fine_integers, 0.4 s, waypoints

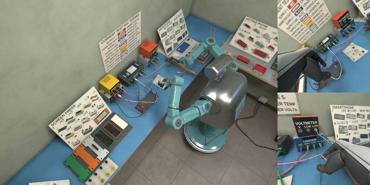R 632 -29 74, 39 53 -75, 80 -60 -1, 12, tips 15 27 125, 15 66 126, 6 43 74. L 469 309 224, 0 -3 -100, -100 -6 0, 11, tips 15 -28 125, 15 -66 125, 6 -43 74. Base. Camera 76 1067 1474, 35 -40 -85, -77 -64 -1
63248,-2864,7421,-23979,-11893,-8966,1234,1501,2749,12458,1509,6625,12557,641,4341,7444,46932,30920,22415,22758,-21335,399,1141,1474,-2797,12466,1542,-6568,12539,613,-4308,7408,0,0,0

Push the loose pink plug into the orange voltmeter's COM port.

52979,-8513,9949,-25813,-9556,-9275,1260,1498,2765,12458,1511,6589,12597,629,4323,7381,46938,30924,22409,22760,-21337,398,1115,1422,-2819,12387,1547,-6492,12530,602,-4319,7431,-3,8,1
